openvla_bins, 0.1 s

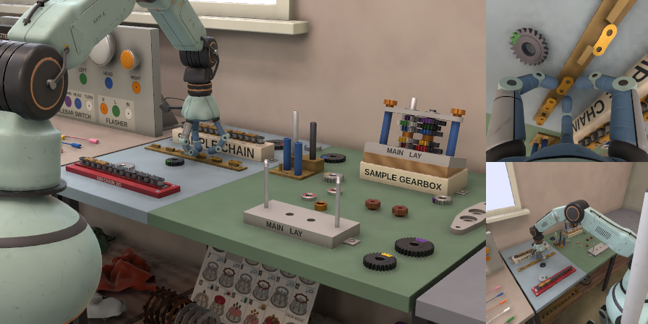R -102 -21 1742, 1 96 28, 65 -22 73, 31, tips 0 -24 133, 20 12 133, -20 12 132. Base. Camera 480, -1 -96 -28

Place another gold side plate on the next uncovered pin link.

128 128 128 128 128 128 56 128 128 128 128 128 128 128 128 128 128 128 128
